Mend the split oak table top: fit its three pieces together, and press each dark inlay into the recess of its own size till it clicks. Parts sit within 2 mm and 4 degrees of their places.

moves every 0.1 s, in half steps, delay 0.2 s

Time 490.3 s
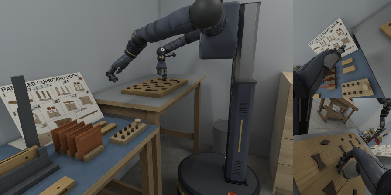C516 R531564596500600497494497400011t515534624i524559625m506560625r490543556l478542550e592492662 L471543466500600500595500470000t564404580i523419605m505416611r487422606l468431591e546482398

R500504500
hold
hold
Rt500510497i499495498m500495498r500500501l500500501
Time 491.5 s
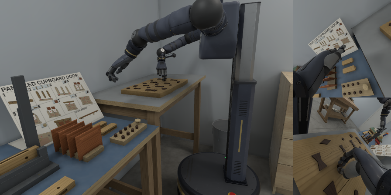C516 R531565596500600497494497400009t515535624i523559625m505559625r490543556l478542551e591492662 L471543466500600500595500470000t564404580i523419605m505416611r487422606l468431591e546482398

hold
hold
R500506500
R500508500t502520492
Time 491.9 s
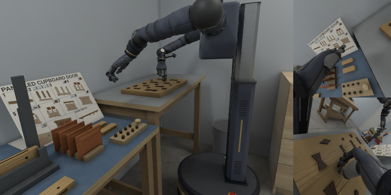C516 R531566596500600497494497400008t515535624i524558625m505559625r490543556l479542551e591492662 L471543466500600500595500470000t564404580i523419605m505416611r487422606l468431591e546482398

R500510500
R500510500t502522492i497489496m500490496
Rt502523491m500489495
Ri497488495
hold
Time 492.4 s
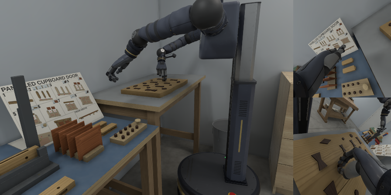C516 R531566596500600497494497400008t515535624i524559625m506559625r490543556l479542551e591492662 L471543466500600500595500470000t564404580i523419605m505416611r487422606l468431591e546482398

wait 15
R503506501
R503504501
R500500500
hold
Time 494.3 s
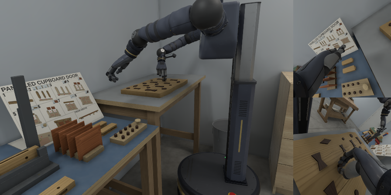C516 R531566595500600497494497400008t514535624i524559625m506559625r490543556l479542551e591493662 L471543466500600500595500470000t564404580i523419605m505416611r487422606l468431591e546482398

hold
R500500500
R500498500
hold
hold
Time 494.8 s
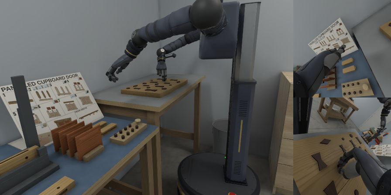C516 R531566595500600497494497400008t514535624i524559625m506559625r490543556l479542551e591492662 L471543466500600500595500470000t564404580i523419605m505416611r487422606l468431591e546482398

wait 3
R500498500t502517494i498491497m500492496l500500499
R500494500t501512496i499493498m500494497
R498492501t501509497i499494498m501495498
R497494502t500507498i499495498m501496498
